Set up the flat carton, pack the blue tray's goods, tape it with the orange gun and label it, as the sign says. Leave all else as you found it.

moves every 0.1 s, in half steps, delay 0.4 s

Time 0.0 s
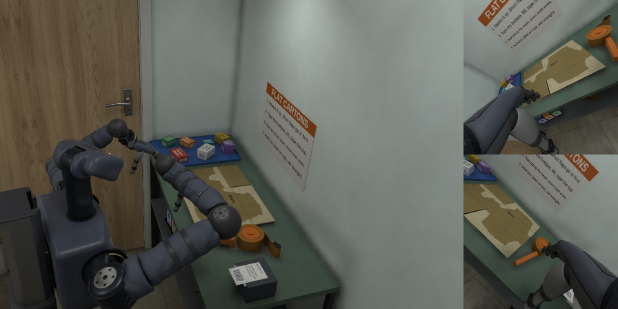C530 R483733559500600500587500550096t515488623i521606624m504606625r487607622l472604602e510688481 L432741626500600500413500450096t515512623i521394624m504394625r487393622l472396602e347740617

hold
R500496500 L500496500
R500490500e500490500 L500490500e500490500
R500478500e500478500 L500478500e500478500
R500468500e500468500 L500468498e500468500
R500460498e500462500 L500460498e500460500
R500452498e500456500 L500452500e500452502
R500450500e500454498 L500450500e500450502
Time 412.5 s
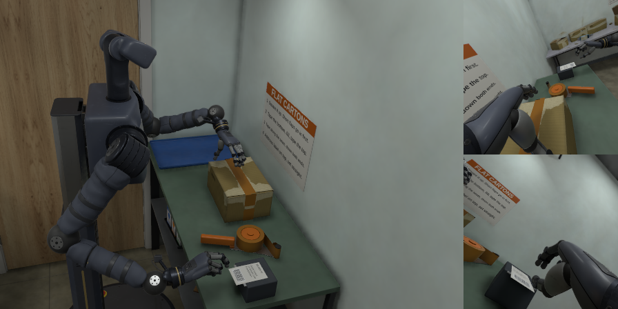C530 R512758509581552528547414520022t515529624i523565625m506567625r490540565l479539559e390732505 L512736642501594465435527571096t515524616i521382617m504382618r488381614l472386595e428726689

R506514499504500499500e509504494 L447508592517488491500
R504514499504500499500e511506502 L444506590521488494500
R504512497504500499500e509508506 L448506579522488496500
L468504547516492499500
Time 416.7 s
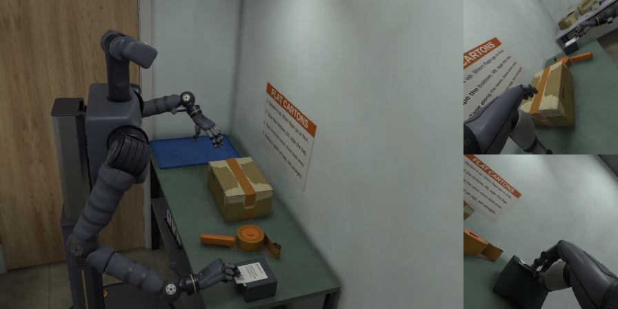C530 R523768514581549530546413517000t516541623i528551626m504552625r490540560l479540554e402740509 L490739682517597485428523565096t515524616i521382617m504382618r488381614l472386595e390716696

R495482497
R495472497t504523489i497482492r499501499l500501499
R489466496
R485458495
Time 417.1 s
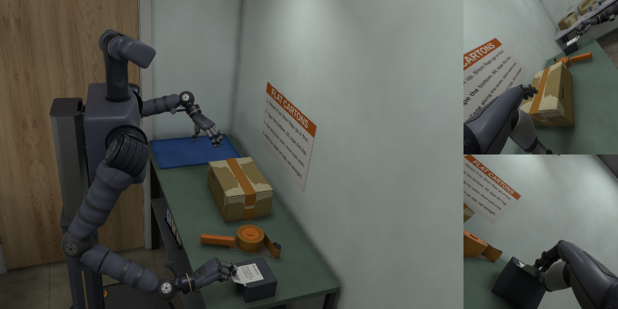C530 R520766512581550530547413518000t514542622i523552626m504552625r491540558l479540552e399738507 L489739682517597485428523565096t515524616i521382617m504382618r488381614l472386595e391716696

R485448495r500502499
R487442496e475474474
R489440496
R491452498
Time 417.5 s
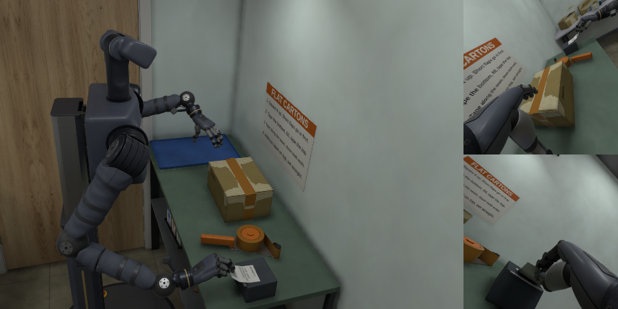C530 R518760511581550530547414518000t515542623i522551626m504551625r490541556l478542551e396736505 L489739682517597485428523565096t515524616i521382617m504382618r488381614l472386595e391716696

R496476499
Rt502523489
hold
hold
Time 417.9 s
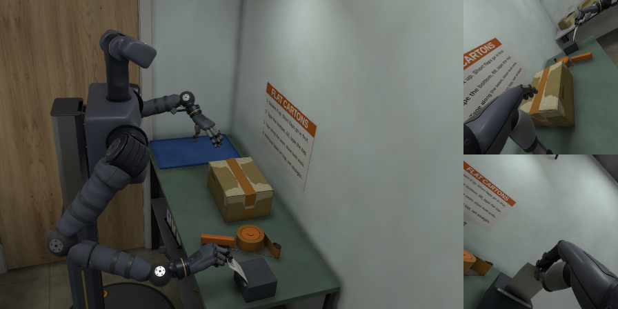C530 R515747511581550530547414518000t515542623i522551626m504551625r490543556l478542551e390731501 L490739682517597485428523565096t515524616i521382617m504382618r488381614l472386595e391716696

hold
R509480537498484502500
R519460576495470505500
R520454594495464505500e550478392
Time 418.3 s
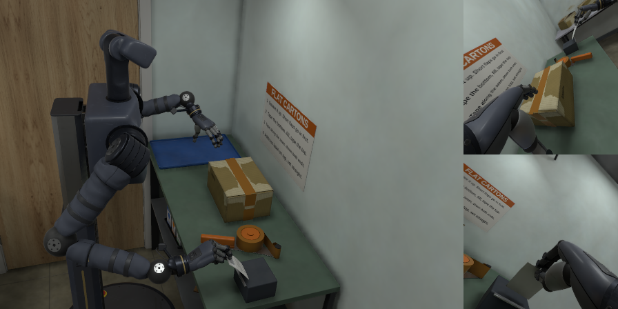C530 R515746511581550530547413518000t515542623i522551626m504551625r490543556l478542551e389729500 L490739682517597485428523565096t515524616i521382617m504382618r488381614l472386595e391716696

R516458595497462505500
R513462597499462504500
R509466600500462502500t501523489
R505470601502462502500e603492441
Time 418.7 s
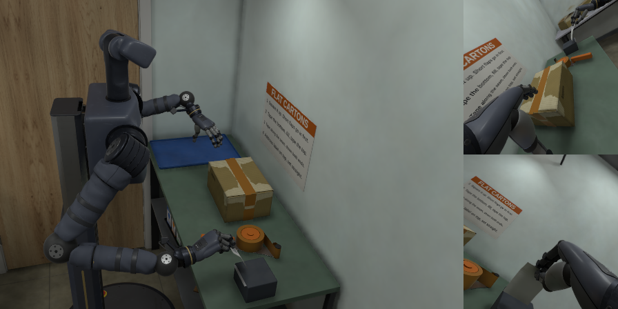C530 R517740521575553540546415526000t515542623i522551626m504551625r490543556l478542551e393728491 L489739682517597485428523565096t515524616i521382617m504382618r488381614l472386595e390716696

R503474601504462501500e609496454
R503478601504462501500
R501482602504462499500
R502486604506464499500
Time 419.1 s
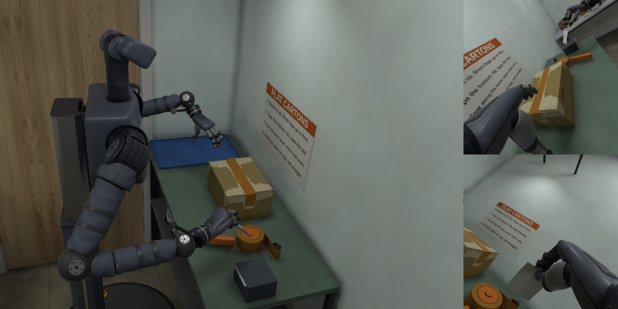C530 R519733544560555559538416539000t514542623i522551626m504551625r490543556l478542551e410725472 L489739682517597485428523565096t515524616i521382617m504382618r488381614l472386595e391716696

R500488606508462498500e606524532
R500490606508462498500
R500492606508462498500t500523489
R503496607508462498500
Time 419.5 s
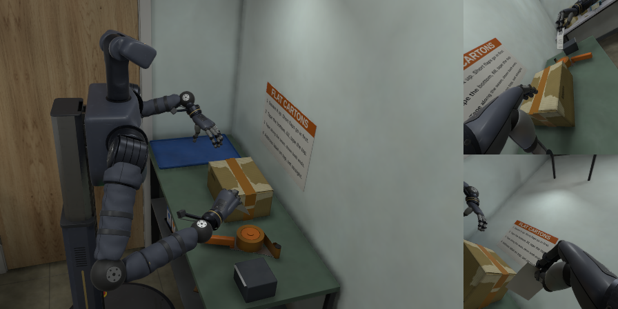C530 R519728566541553574527415546000t514542623i522551626m504551625r490543556l478542551e434725465 L490739682517597485428523565096t515524616i521382617m504382618r488381614l472386595e390716696

R503498609508462498500e585530591
R503500611510462498500e581524600
R505504609510464498500
R509508608508464498500
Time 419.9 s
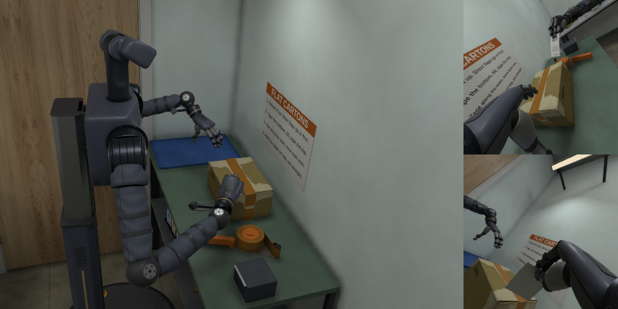C530 R518727589519548585513413547000t514542623i522551625m504551625r490543556l478542551e455731475 L490739682517597485428523565096t515524616i521382617m504382618r488381614l472386595e391716696

R509508608508464498500
R511510608508464498500e568484631
R512512602506466499500e563470626
R508508562504478499500
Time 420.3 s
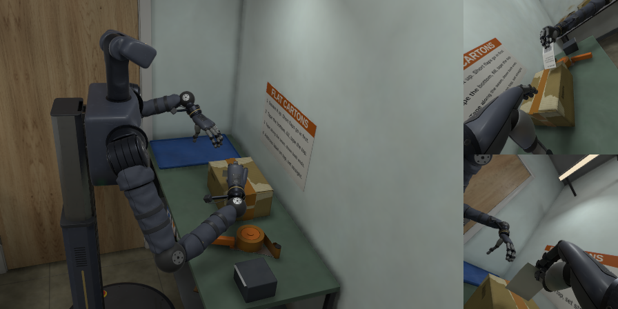C530 R518727613495543590500410543000t514542623i522551625m504551625r490543556l478542551e472736496 L490739682517597485428523565096t515524616i521382617m504382618r488381614l472386595e390716696

R502502520t499523489
hold
hold
hold
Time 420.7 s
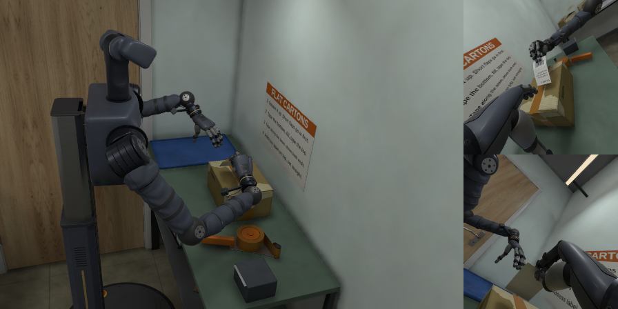C530 R519729635472538588489407536000t514542623i522551625m504551625r490543556l478542551e486733524 L490739682517597485428523565096t515524616i521382617m504382618r488381614l472386595e390716696

hold
R500502502 L500502502
R500502502 L500502500
L502500500
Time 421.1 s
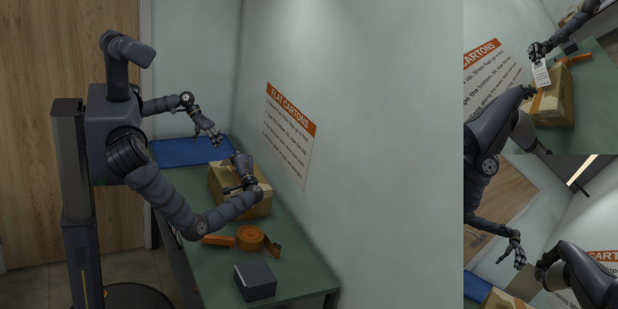C530 R519729635471537588488407535000t514541623i522551625m504551625r490543556l478542551e487732528 L489739682517597485428523565096t515524616i521382617m504382618r488381614l472386595e391716696

R502500500
hold
hold
Lt505497502i500498499m500499500
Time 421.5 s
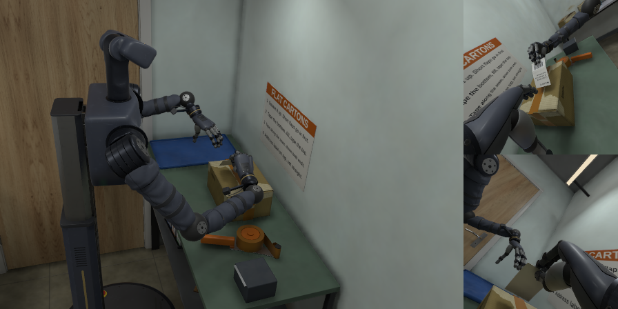C530 R519730636471537588488407536000t514541623i522551625m504551625r490543556l478542551e487732528 L490739682517597485428523565096t515524616i521382617m504382618r488381614l472386595e391716696

Lt533476506i501492495m500494499r500498499
Lt558446497i503484490m500484496r498491496l498498498
Rt498522489i497484492 Lt559418478i505480485m501475491r497483491l494497498
Lt526406459m501472485r496482489l491494494
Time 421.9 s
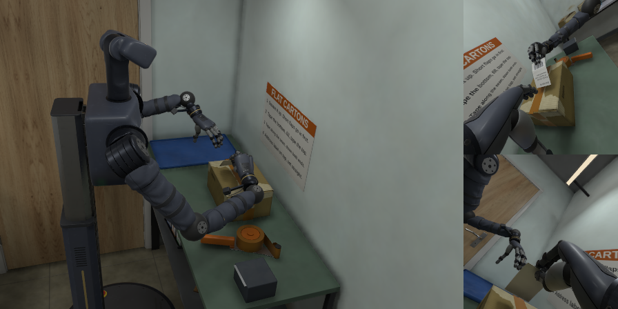C530 R520730636471537588488407536000t514541623i522551625m504551625r490543556l478542551e487732528 L490739682517597485428523565096t515524616i521382617m504382618r488381614l472386595e391716696

Lt489421460r496483487l490492491
Rt499523489i495488494 Lt477453475i501496495l493494493
Lt480479490i501496495m500497497
Lt490492497m500499499l498497496
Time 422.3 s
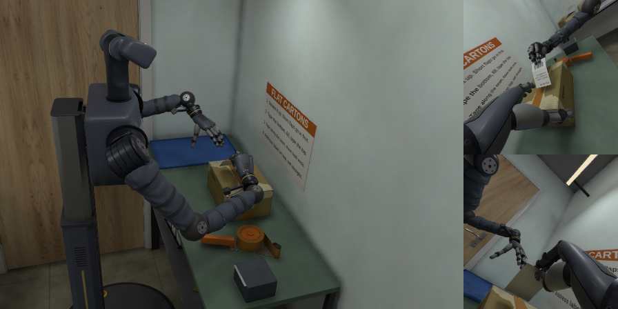C530 R520730636471537588488407536000t513541623i524550625m504551625r490543556l478542551e487732528 L490739682517597485428523565085t580462608i525364605m504361613r485369608l469385595e391716696

R498512498t501518492m501489493 L500510498t493496499i500498498
R495534495t501515495m501491495 L501530494
R497544493498500500500t501512495i502489495m501492495 L500544492t497499500
R498540492496500499500t501511496i503491496m499493496 L502548491
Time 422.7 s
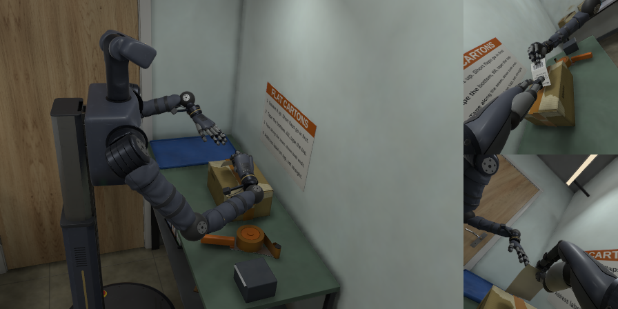C530 R520730636471537588488407536000t511541623i519550625m504551625r490543556l478542551e487732528 L490739682517597485428523565032t561399576i527358598m504347602r482356598l461380589e391716696

R500532492493500497500t501510496i502493497 L502548491
R502528491493500497500t501510497i500497499 L502548489
R504526491493500497500t502509497i499499500m500493496 L502548489
R502526491491500498500t503509497 L502548491
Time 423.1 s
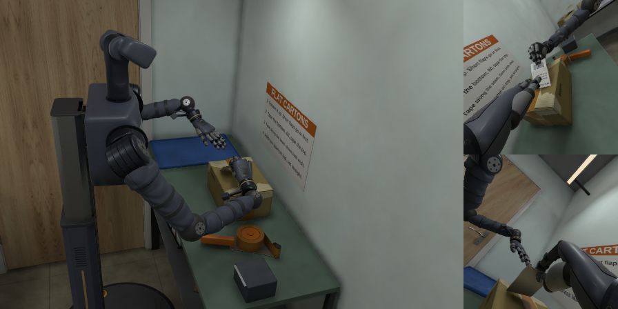C530 R519737635471538588488408537000t511540623i521548624m506552625r490543556l478542551e485733529 L490746681517597485428523565030t556396575i527356597m504347602r482355598l461380589e390718694

R501520494i499496499m500494497 L501536494
R501510496496500499500t503508498i499495498 L500516498
Re505496495
Ri499496498
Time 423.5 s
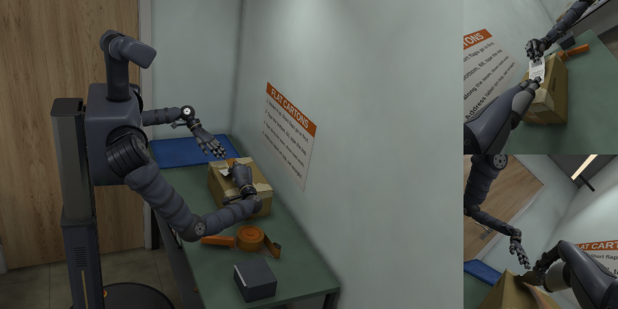C530 R520743633472543586487410541000t510540623i523549625m506551625r490543556l478542551e485734528 L491756679517597485428523565030t555396575i527356597m504347602r482355598l461380589e390722691

hold
hold
hold
Rt504508498
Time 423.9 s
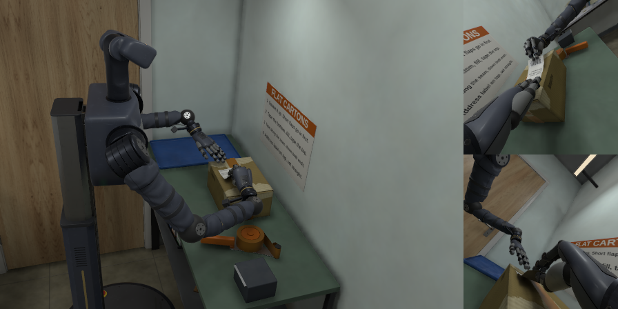C530 R520745632472546584486411544000t511540623i523549625m506552625r490543556l478542551e486733527 L491760679517597485428523565030t555396575i527356597m504347602r482355598l461380589e390723689

R500498500 L500498498
R498496498
hold
R500500500
Rt504506498m500495497
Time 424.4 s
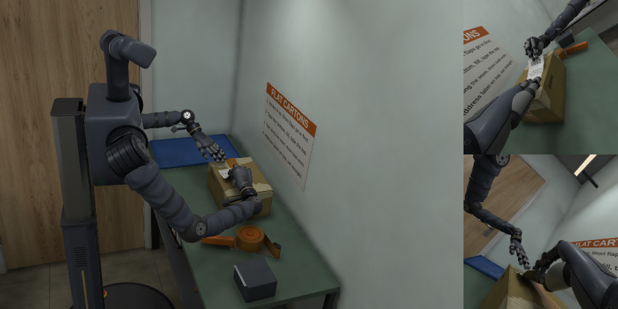C530 R520745632472546584486411544000t511540623i523549625m506552625r490543556l478542551e486733527 L491760679517597485428523565030t555396575i527356597m504347602r482355598l461380589e390723689

Rt503503499i499498499m500497498 L501500496
Rt501501500i500499500m500499500 L510500476498500498500
Rt500499500i500501500m500501500 L519500453
Rt500498500i500502500m500502500 L524500444497500496500e517522482
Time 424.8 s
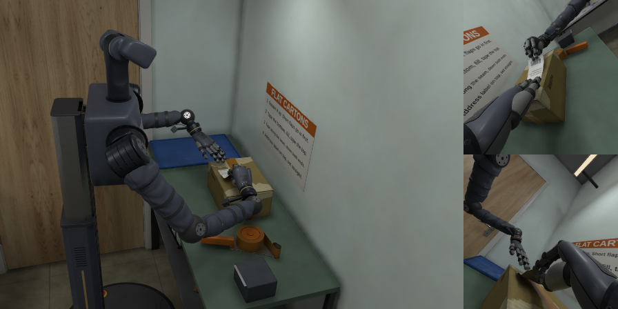C530 R520745632472546584486411544000t512540624i524550625m506552625r490543556l478542551e486733527 L491759678517597485428523565030t555396575i527356597m504347602r482355598l461380589e390723689

Rt500497500i501506501m500504500 L524502446497500496500e519524480
Rt500496500i500505500m500505500 L519510460
Rt501489500i500511500m500510500r500498504l500498504 L511516475l500497497
Rt503488500i500510500r500499504l500499503 L504522489
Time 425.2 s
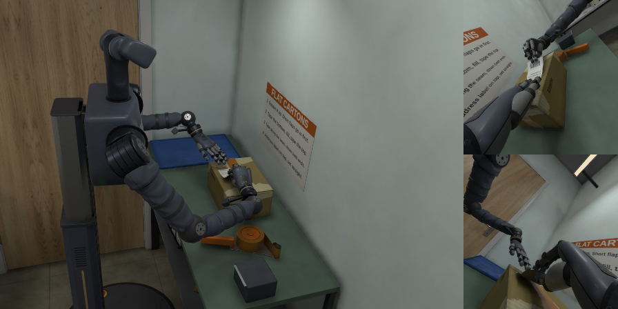C530 R520745632472546584486411544000t512539624i524550625m506552625r490543556l478542551e486733527 L493760673518597484428524565030t555396575i527356597m504347602r482355598l461380589e391725688

Rt504489500i500508500m500506500r500498507l501498506 L499524496
Rt503493500 L500522500l499498497
Rt503496501r500500504l500500503 L500520500l499498497
Rr500500502l500500502 L500516500500500500500i500500499
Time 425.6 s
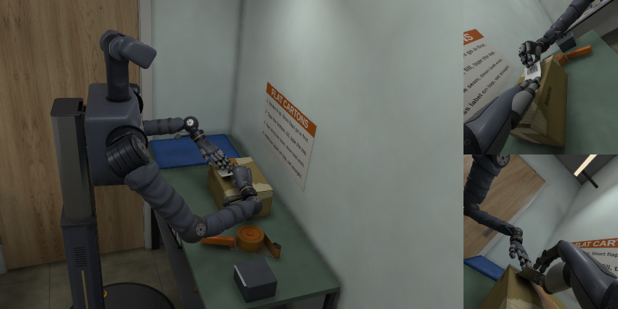C530 R520745632472546584486411544008t512534624i524556625m506558625r490542556l478541551e486733527 L497762664519597483428526565030t555396575i527356597m504347602r482355598l461380589e394729685

Rt501500501r500500502l500500502 Lm500503503l500499498
R501500496t501502500 Li500501501m500504504r501502502
R503498493t500503500r500500502 Lm499504505
R504496491t500504500 L498506500m499503504r501502503l499497497
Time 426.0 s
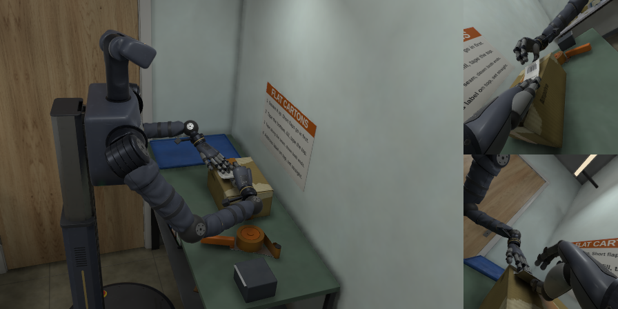C530 R520745632472546584486411544026t515523624i524564625m506564625r490541563l479539557e486733527 L497766664520596482429527565031t555396575i527355596m505345599r482354596l460378586e394730683

R506494489t500504500 Li500503503
R506492487t500504499 Li500503504m499505506r500503504l499497496
R507492484t500504499 Li500504504m499506507r500502502l500500499
R507492482t500505499 Ll500501501
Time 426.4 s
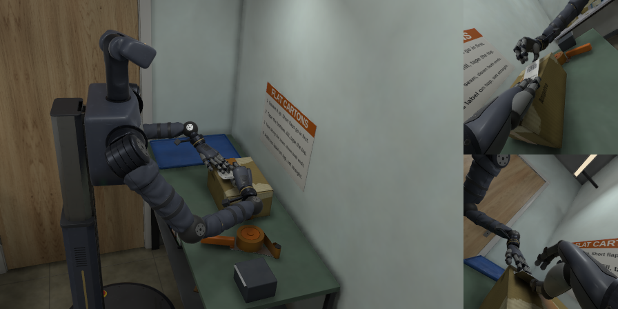C530 R520745632472546584486411544026t516523625i524564625m506564625r490541565l478539559e486733526 L497766664521596481429528564032t555396575i527355594m505344598r482354596l461379587e394731682

R507492482 Li499504505m498507508r499503503
R506492487 Lm498507508r499504504
R504494489t499503499 Lm499507508
Rt499502499 Lm499507508
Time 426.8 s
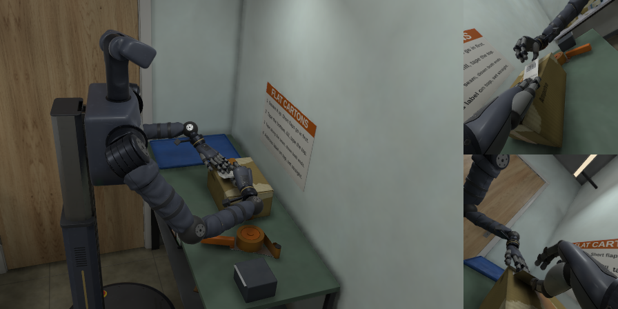C530 R520744630472546584486411544024t516525625i524564625m506564625r490541566l478539559e486733525 L497766664521596481429528565032t555396575i527355595m505344599r483354596l460376584e394731682

Lm499508508r500503503
Rt499500500 Lm499508509r500503504
Rt500500501
hold
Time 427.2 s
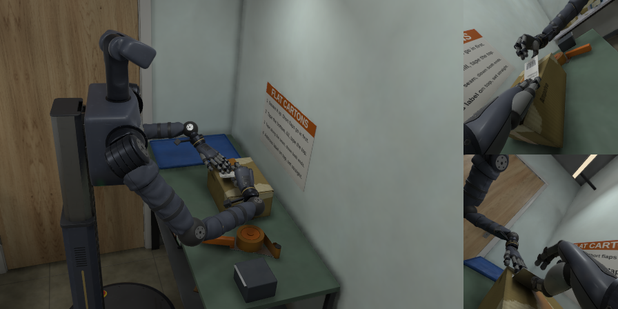C530 R521742627472546585486411544021t516528624i524564625m506564625r490541566l478539559e486733523 L497766664521596481429528565031t555396575i527356596m504345600r482355597l460377585e394730682

Lr500502502
R503502504
Li499502502
hold
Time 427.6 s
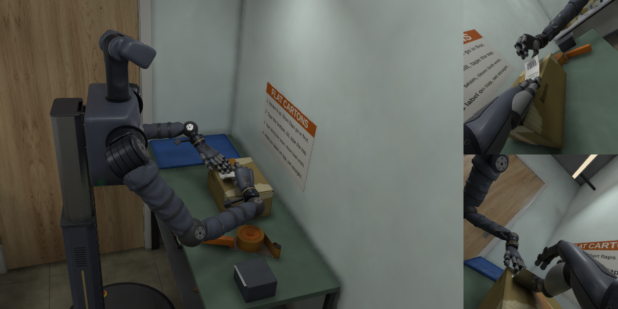C530 R521742627472546585486411544020t515529624i524564625m506564625r490541566l478539559e486733522 L497766663522596481429529565030t555396575i527356597m504346601r482356598l460377585e394731682

R500500502
Li499503503
hold
R501494485t500492500i500508500m500508500 L497504505r500501502
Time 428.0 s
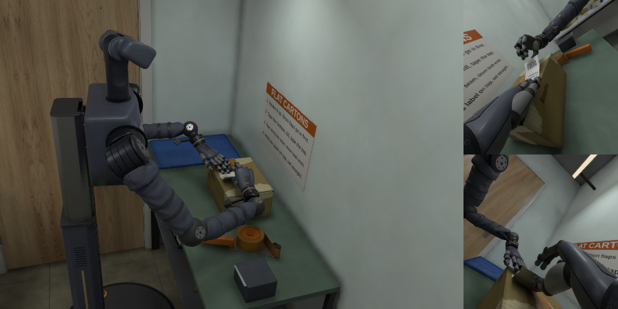C530 R521742627472546584486411544019t515530625i524564625m506564625r490541566l478539559e486733523 L497766663522596481429529565030t555396575i527356597m505346601r482356598l460377585e394731682

R505482454t500483500i500516500m500517500e499498453 L497492505
R509472429t500476499i500522500m500520500e498494435 L504486487i500502502r500501501
R509468421t500481500i500518500m500518500e495492434 L514486455r500500499
R507470421e494490436 L516498448i501498498m499506505r500500499
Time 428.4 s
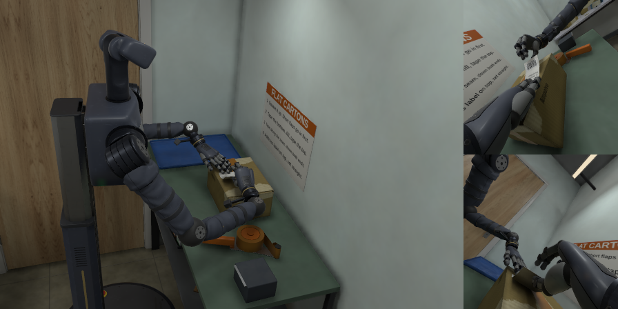C530 R521742627472546584486411544020t515530625i524564625m506564625r490541566l478539559e486733523 L497766663522596481429529565030t555396575i527357597m504346601r482356598l460377585e394731682

R509470423t500496500e494490438 L509518472m500503502r500497496
R507476442e495490454 L502526491m501501501
R503490473 L498524498i500499499m502503502
L498512500m502504504r500497496
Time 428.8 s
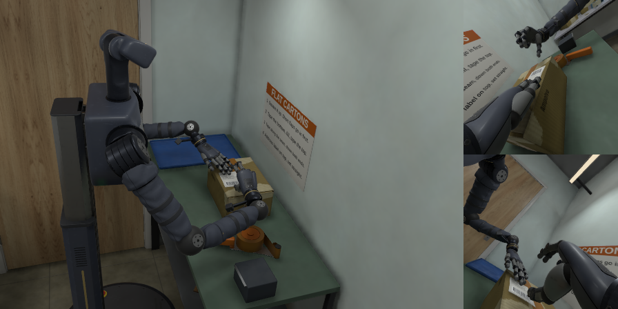C530 R523736612473546584486411544065t515506625i524587626m506586625r490541566l478539559e486732511 L499763658520596482429527565026t555396575i526359599m503351607r483359602l460377585e395731682

L500496500m503504504
L505488483r500498497
L514486455m503503503r500498496
L515498450m503501502r500501500
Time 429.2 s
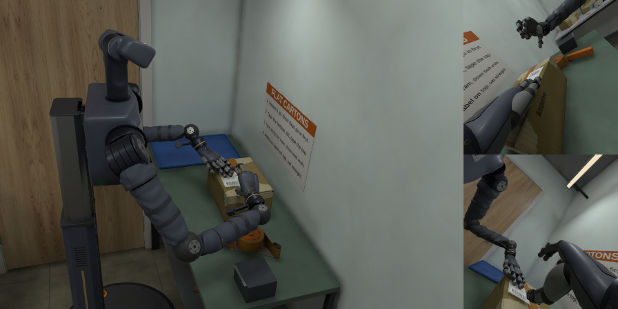C530 R524732602472546584486411544069t515505625i524589625m506589625r490541566l478539559e485730501 L499765656522596481429529564029t555396575i527357597m502347602r482356599l460377585e396732680

L509518474
L501526494m501500500r500501501
L498520500m500501501r499497495
L498510500r499497496
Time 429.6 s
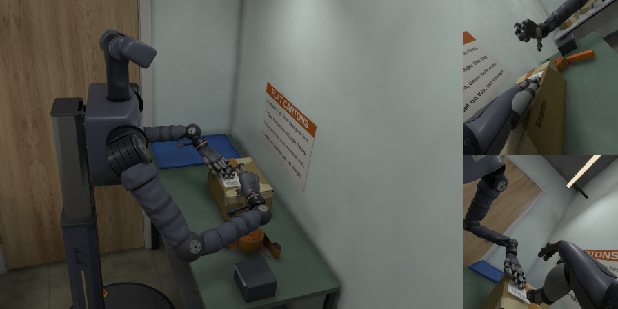C530 R524732602472546584486411544069t515505625i524589625m506589625r490541566l478539559e485730502 L501763650520596482428527564028t555396574i527356597m504350605r483357600l460377585e398733680

L500496500r500498497
L494486522r500498497
L481486559m500503503r500498496e487480525
L470490587m499501501r500499499e475472529
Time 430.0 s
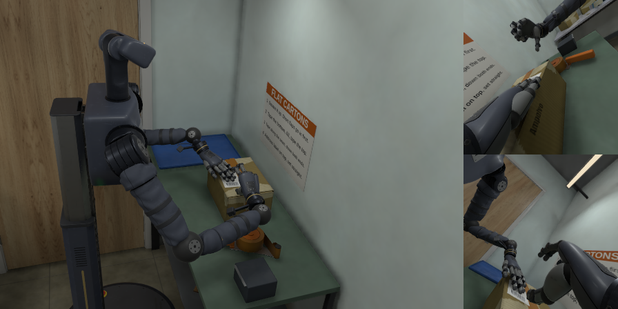C530 R524732602472546584486411544069t515505625i524589625m506589625r490541566l478539559e485730502 L502765648522596482429529564030t555396575i527356597m505346601r483356599l460377585e398734678

L468494596m499498498r500500499e473470530
L478506574
L490524534r500498497
L499526506m500499499r500499499
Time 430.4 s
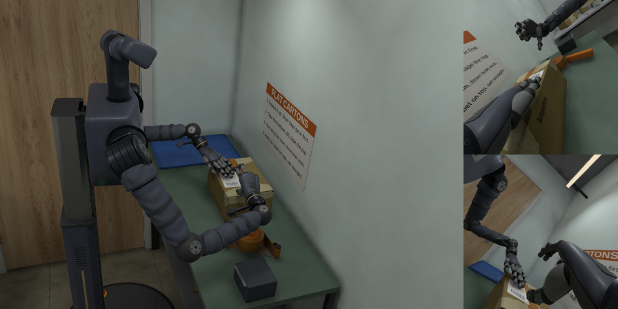C530 R524732602472546584486411544069t515505625i524589625m506589625r490541566l478539559e485730502 L499763656520596482428527565028t555396574i527356597m505349605r483357600l460377585e397732681

L500518498r499498497
L499490504r498499498
L495448515m500501501r498499498
L492414532503500506500m500501501r499500499
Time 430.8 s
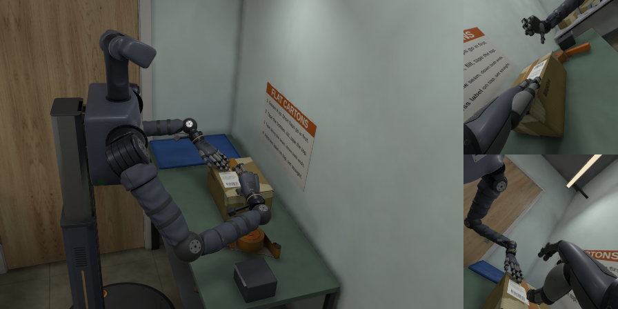C530 R524732602472546584486411544069t515505625i524589625m506589625r490541566l478539559e485730502 L496765669520596482429527565030t555396575i527356597m505346601r484356599l460377585e393728685

L484406546r500500499
L480410555503500504500
L479414559503500504500r500499499
L485434548r500496495
